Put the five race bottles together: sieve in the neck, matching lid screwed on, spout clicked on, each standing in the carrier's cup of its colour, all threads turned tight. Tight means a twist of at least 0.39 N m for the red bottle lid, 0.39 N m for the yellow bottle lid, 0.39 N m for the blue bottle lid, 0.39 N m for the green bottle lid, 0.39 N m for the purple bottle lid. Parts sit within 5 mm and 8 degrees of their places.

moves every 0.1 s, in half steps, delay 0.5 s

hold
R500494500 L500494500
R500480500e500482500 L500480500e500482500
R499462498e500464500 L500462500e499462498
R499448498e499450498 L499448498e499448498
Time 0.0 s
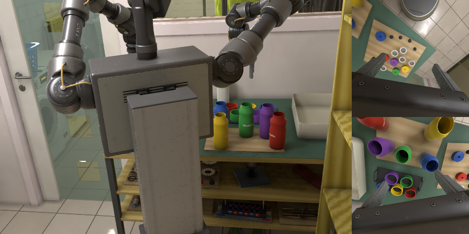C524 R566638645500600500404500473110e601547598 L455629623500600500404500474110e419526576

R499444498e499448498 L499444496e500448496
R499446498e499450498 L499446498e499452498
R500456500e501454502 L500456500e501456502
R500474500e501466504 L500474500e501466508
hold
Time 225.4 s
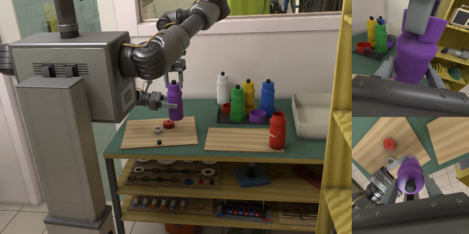C524 R492642642500600501582500443057e537551607 L495661641598518493493500400069e369625653

R498500494497608499500e503510503
R499502496496592501500
R500500496496570501500 L501500504498498501500
R499500496496546501500
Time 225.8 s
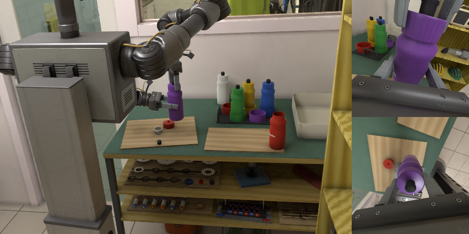C524 R492642642500600501517501401057e537550607 L496661641598518493493501400069e369625653

R499500496498530501500e498498501
R497500497498524501500
R499500496498518501500
L500500506
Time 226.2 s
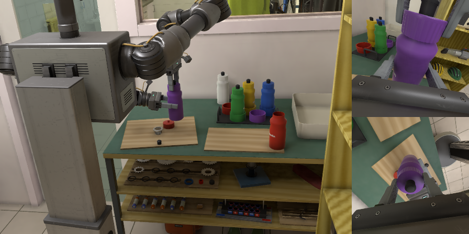C524 R492642642500600501456501410057e538552607 L496661641598517493493500400069e369625653

hold
hold
R500498500500500500500
hold
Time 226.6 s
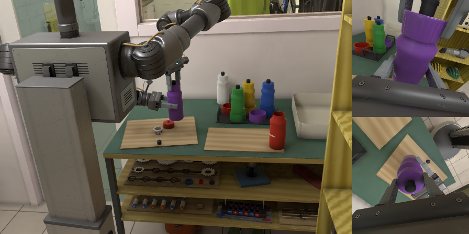C524 R492642642500600501444501417057e538551607 L495661641598517491491500400069e369624653

hold
R499500498
R500500500500500500500
hold
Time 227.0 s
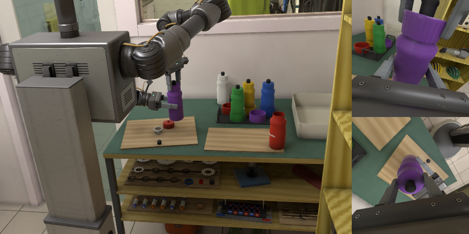C524 R492642642500600501443501418057e538551607 L496661641598517492491500400069e369625653

hold
R499498498
hold
R499500498500502500516
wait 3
R500498500500500500500
hold
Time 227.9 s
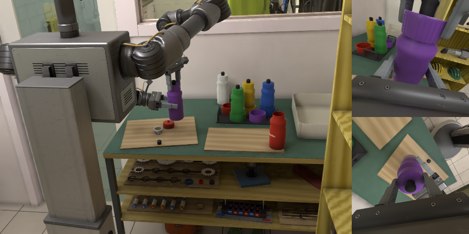C524 R492642642501600501444502417057e538551607 L496661641598517493493501400069e369625653

R499500498498498501500
R499502498496492501500
R499502498496474500500
R500500500497452497500
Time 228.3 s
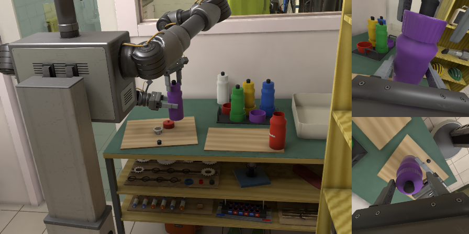C524 R492642642501600501444501417073e538551607 L496661642598517494494500400069e369625653

R500500500496430489500e465470516
R500500500497412482500e445456524
R499498503498404473500
R499498503501406465500
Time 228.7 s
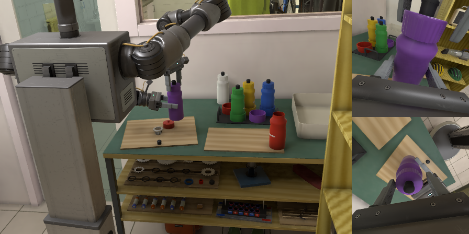C524 R492642641500600499449500414073e537551607 L496661642598517494494500400069e369625653

R501498504508414460500e427472533
R503498503514420460500
R503498503520430462500e419462523
R501498504521442466500
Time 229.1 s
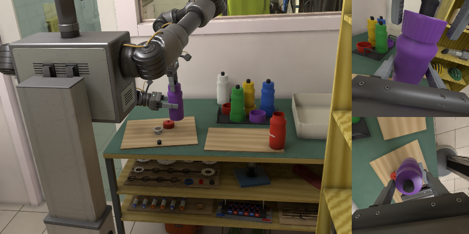C524 R492642642511599500500500400073e529545611 L496661642598517494494500400069e369625653

R501498502518458476500e436480517
R498498501513472484500
R501500502508484493460
R501500502503492497460
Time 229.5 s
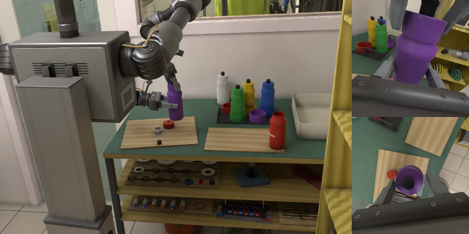C524 R492642642532593519552500415073e516540617 L496661642598517494494500400069e369625653

R502500499502498499460
R501500497500500500460
R499500498500502500490
R499500498500500500490
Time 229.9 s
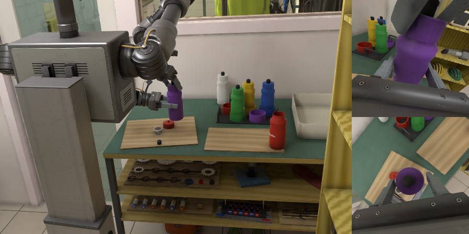C524 R492641643537585536570500428068e506537620 L495661642598517494494500400069e369625653

R500500500500500500490
hold
hold
hold
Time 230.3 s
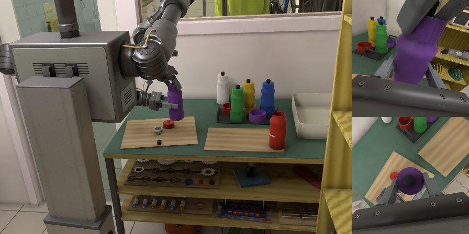C524 R492642643537585537570500429056e506537620 L496661642598518494494500400069e369625653

hold
hold
hold
hold
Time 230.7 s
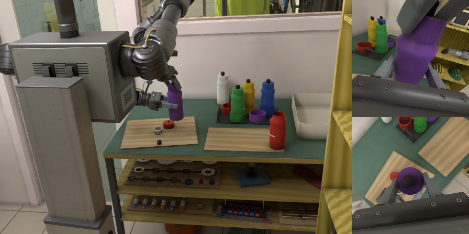C524 R493642643537585537570500429056e507538620 L496661642598518494494500400069e369625653

L500498500500500500527
hold
hold
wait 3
L493500498
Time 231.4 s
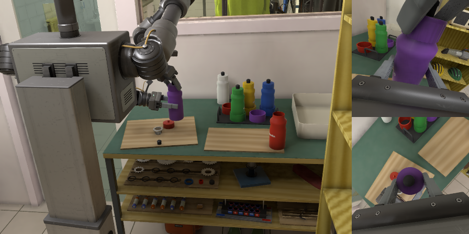C524 R493642643537585537570500429056e507538620 L496661642598518494494500400073e369625653

L480498499
L456492502
L427486505
R504498499 L398478504
R516496498499502498500 L378470496
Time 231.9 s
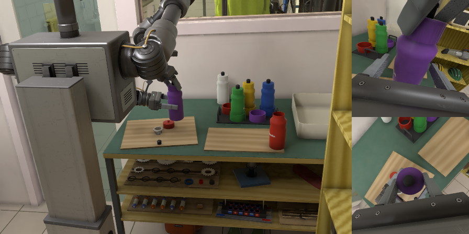C524 R493642643537585537570500429056e507538620 L496661642598518494494500400096e369625653

R543492496 L371458489
R574486492500504500500 L370448482e372456508
R605482489500504500500 L373442479e373450500
R627480489500506500500 L376442476e373448490
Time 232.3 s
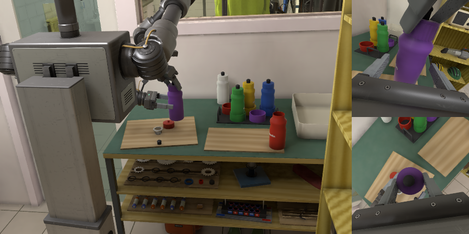C524 R493642643537585537570500429056e507538620 L486659642598518494494500400096e356623656

R638478491500506500500 L383444475e378452479
R641476498502506499500 L391448480e388454473
R638476508502506499500 L414460484e412462474
R637476519502506499500e595532398 L440474489e440472479
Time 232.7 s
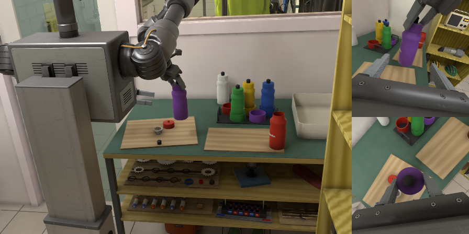C524 R502640642538585536569499428056e520537613 L461651641598518494494500400096e332615657

R637474532500508500500e580542413 L467486494
R635476543500506500500e558544434 L487494499
R632476556502506499500e541546458
R625476567502506499500e522536485
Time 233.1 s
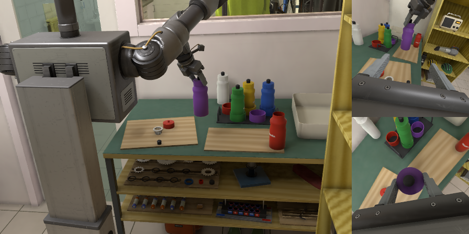C524 R528636641539585534566500425056e544539593 L439640637598518495495500400096e310607653

R618474576501506497500e507534512
R611474585501506497500e491528538
R602484591501506497500e483538556
R597502593502506499500
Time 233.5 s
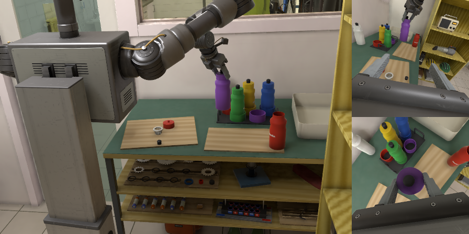C524 R555632647541586532563500422056e557547579 L433638636598518494494500400096e306605652

R583536585502504499500e467558580
R564574569501504497500e465574576
R542602548501502497500
R522608530
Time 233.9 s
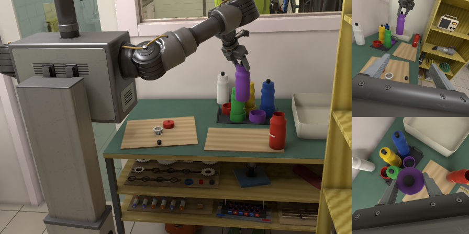C524 R578627661542585530559499419056e557553584 L433638636598518494494500400096e306605652

R508592516
R497568508
R493538505
R494516502
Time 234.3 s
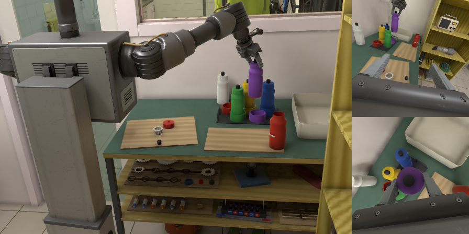C524 R594636675543585529556499417056e551566598 L433638636598518494494500400096e306605652

hold
hold
hold
hold
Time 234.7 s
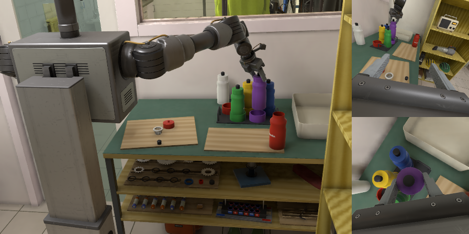C524 R596652678544585529556499417056e549575601 L433638636598518494494500400096e306605652

R496510501
R493520505
R495526504 L500500500
R496522501
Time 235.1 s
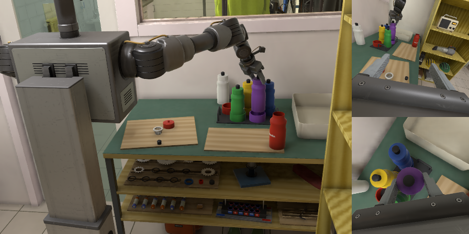C524 R596653678544585529556499417056e549575601 L433638636598518494494500400096e306605652

R500518500
R499516498
hold
hold
R498498501501500502500
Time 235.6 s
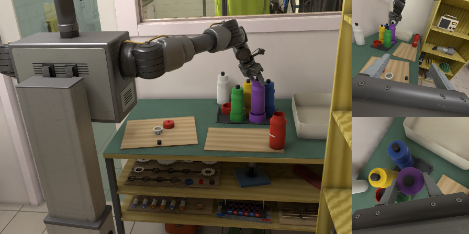C524 R595657678544585529556499417056e548578602 L433638636598518494494500400096e306605652

hold
hold
hold
R501512497
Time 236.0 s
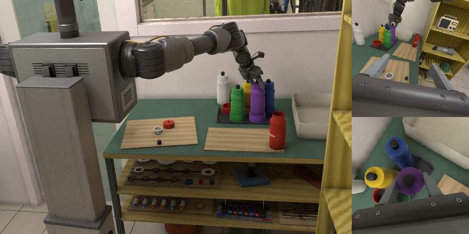C524 R595660678544585530556500417056e548579602 L433638636598518494494500400096e306605652

R501526497
R501534497
R500532500
R498522501
R498514501
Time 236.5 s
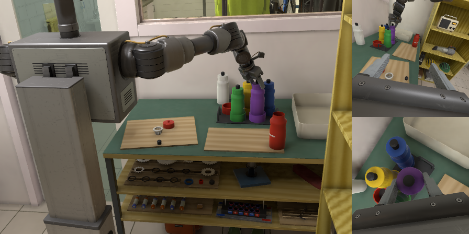C524 R595660678543585530556500417056e548580602 L433638636598518494494500400096e306605652

hold
hold
hold
hold
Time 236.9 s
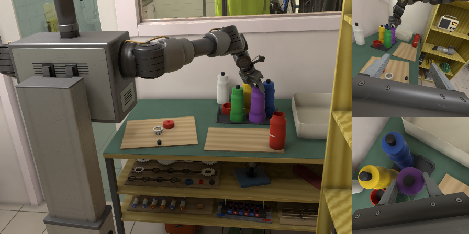C524 R596666678543585530556500417056e548584603 L433638636598518494494500400096e306605652

R499502498500500500521
hold
hold
hold
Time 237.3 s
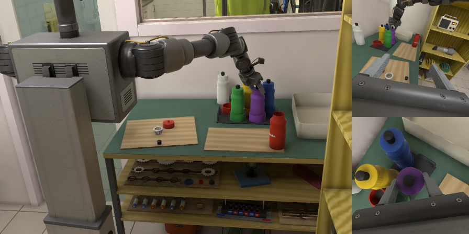C524 R595667678543585530556500417056e547584603 L433638636598518494494500400096e306605652

hold
hold
R499492498
R497480497
R489458494
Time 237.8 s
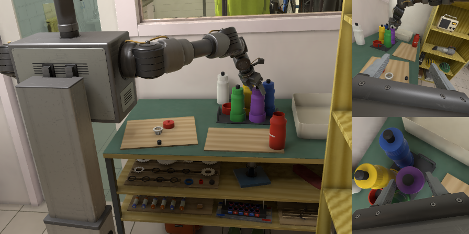C524 R595667678543585530556500417077e548584603 L433638636598518494494500400096e306605652

R480432488
R457420483499496503486
R427428477496490506500e522434470
R394454475491484510500
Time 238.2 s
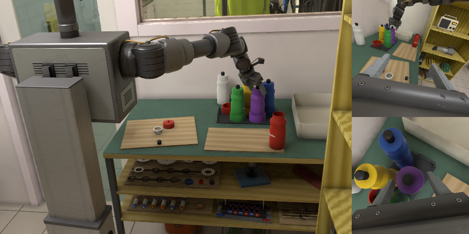C524 R595666678543585530556500417077e548583603 L433638636598518494494500400096e306605652

R372480475489480511500
R361504475488476513500
R358518477486474514500
R356526477484474515500
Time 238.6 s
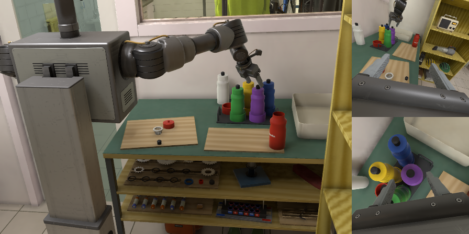C524 R587653675541586531559501419063e553573597 L433638636598518494494500400096e306605652

R356532477484474513500e479500528
R356536477484474513500e475506534
R359542476485474512500e472510537
R362546477485474512500e464514544
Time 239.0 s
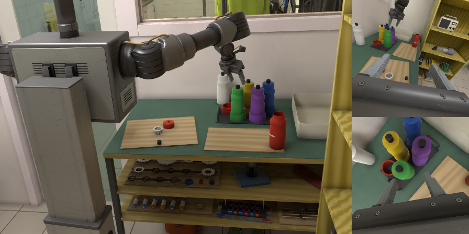C524 R562651671530591530570500429063e554568594 L433638636598518494494500400096e306605652

R364550476485474510500e459522548
R366554476485476510500e450526554
R370558476484476508500e445536556
R373562477484476508500e438536557
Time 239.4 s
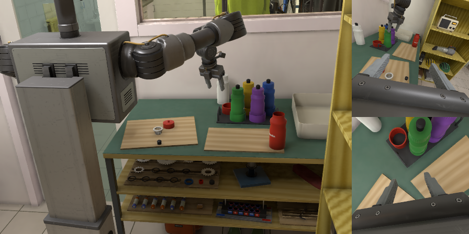C524 R535657667518595525581500441063e550569600 L433638636598518494494500400096e306605652

R373564477483476507500e433546559
R376568476485478506500e425546555
R379570477485478506500
R386566478485480506500
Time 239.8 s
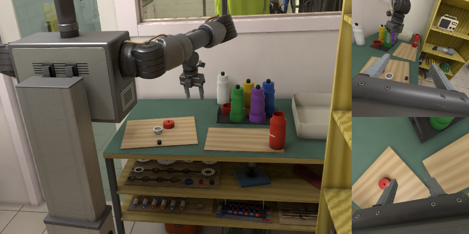C524 R510668662509598517590500455063e541574610 L433638636598518494494500400096e306605652

R398560480487480505500
R419546485491484504500
R444532490494490502500
R470518495496494501500
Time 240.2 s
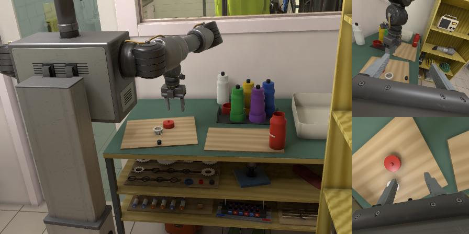C524 R486680658503600508595500470063e527582621 L433638636598518494494500400096e306605652

hold
R499502498
hold
hold
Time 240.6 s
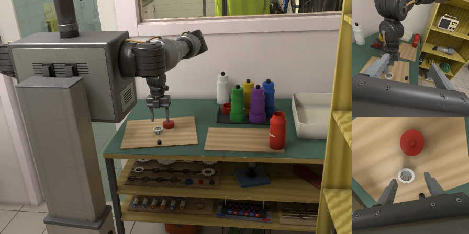C524 R469690655500600501598500480063e514590627 L433638636598518494494500400096e306605652

R500508500
R499516498
R499528498
R500534500
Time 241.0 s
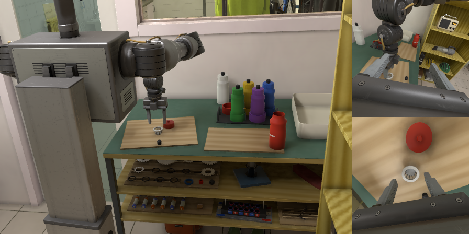C524 R468691655500600500598500482063e513591627 L433638636598518494494500400096e306605652

R502532499
R500524500500500500481
R500512500
R500508500
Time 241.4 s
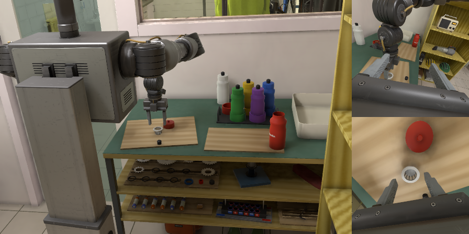C524 R468694655500600500598500481063e512593627 L433638636598518494494500400096e306605652

hold
hold
hold
hold
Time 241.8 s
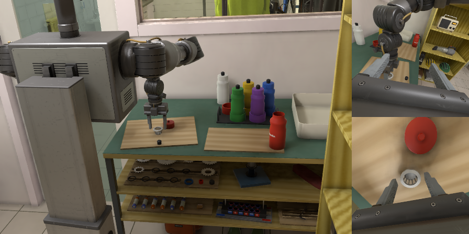C524 R468699655500600500598500481059e511597627 L433638636598518494494500400096e306605652

hold
R501488497
R505472496
R526448490500502500500
R555434481500504500500
R591428469500504500500
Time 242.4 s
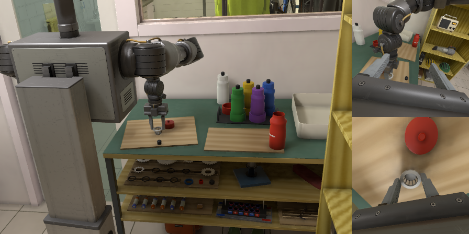C524 R468699655500600500598500481047e511597627 L433638636598518494494500400096e306605652

R613432460500506500500e602436449
R625436453e608440436
R627438452500506500500
R625440453500506500500
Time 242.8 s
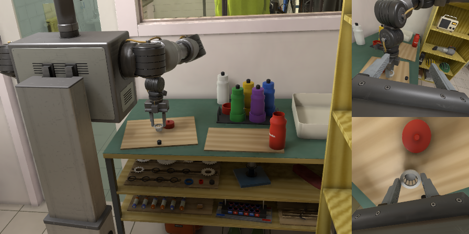C524 R472691653500600500598500480047e517591625 L433638636598517494494500400096e306605652

R626442455499506498500
R628448454497506499500
R632454452497506499500
R633460450498506501500e570472393
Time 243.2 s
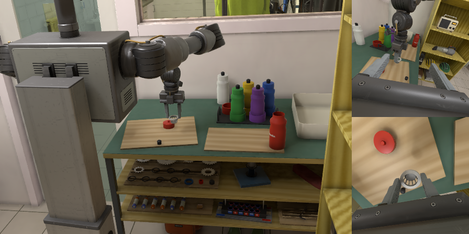C524 R495678645500600501597500477047e538580613 L433638636598518494494500400096e306605652

R634462452500506500500e560474395
R634464452500506500500
R634466452500506500500
R633472450499506498500
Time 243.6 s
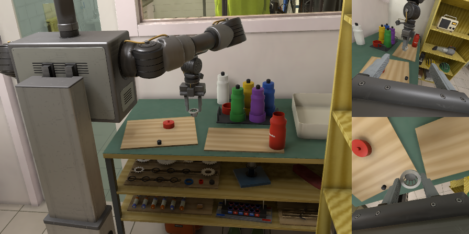C524 R519668636500600500596500473047e555573594 L433638636598518494494500400096e306605651

R635476451499506498500
R635482451499506498500
R637488450500506500500
R637492450500506500500e510500453
